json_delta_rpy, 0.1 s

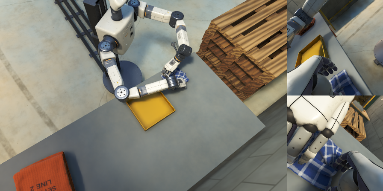R 611 -168 829, 0 -1 -100, 51 86 -1, 50, tips 15 14 124, 21 79 125, 4 79 126, -12 80 122, -28 82 110. L 501 -94 861, 0 1 -100, 51 86 1, 57, tips 15 -11 124, 21 -83 126, 4 -82 125, -13 -83 121, -28 -85 109. Base. Camera 613 -823 2006, -15 37 -91, 91 42 2

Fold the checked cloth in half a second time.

{"right": {"position": {"x": -2.4, "y": -3.0, "z": -0.1}}}
